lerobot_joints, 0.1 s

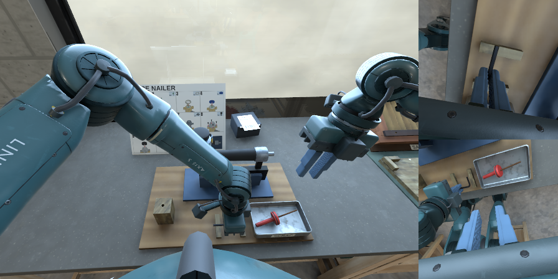R joints 78 69 -66 126 -76 95 -119, 341 -234 281, -7 21 -97, -5 -98 -21, 22. L joints 102 -14 -133 96 -80 44 11, 325 -73 62, 1 0 -100, 100 -1 1, 5. Torso joints 458. Base. Head -3 42. Camera 113 -5 593, 74 -4 -67, -5 -100 0
{"right_j1.pos": 77.8, "right_j2.pos": 68.6, "right_j3.pos": -65.6, "right_j4.pos": 125.9, "right_j5.pos": -76.0, "right_j6.pos": 94.9, "right_j7.pos": -119.4, "right_grip.pos": 20, "left_j1.pos": 102.0, "left_j2.pos": -14.0, "left_j3.pos": -132.6, "left_j4.pos": 95.9, "left_j5.pos": -80.0, "left_j6.pos": 44.1, "left_j7.pos": 10.9, "left_grip.pos": 4, "t1.pos": 458.5, "forward.pos": 0.0, "left.pos": 0.0, "turn_left.pos": 0.0, "pan.pos": -3.0, "tilt.pos": 42.3}

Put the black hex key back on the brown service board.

{"right_j1.pos": 82.6, "right_j2.pos": 68.5, "right_j3.pos": -68.1, "right_j4.pos": 127.4, "right_j5.pos": -79.5, "right_j6.pos": 100.8, "right_j7.pos": -119.4, "right_grip.pos": 20, "left_j1.pos": 102.1, "left_j2.pos": -13.9, "left_j3.pos": -132.6, "left_j4.pos": 95.9, "left_j5.pos": -80.0, "left_j6.pos": 44.1, "left_j7.pos": 10.9, "left_grip.pos": 4, "t1.pos": 458.4, "forward.pos": -0.2, "left.pos": 0.1, "turn_left.pos": 0.0, "pan.pos": -3.0, "tilt.pos": 42.3}
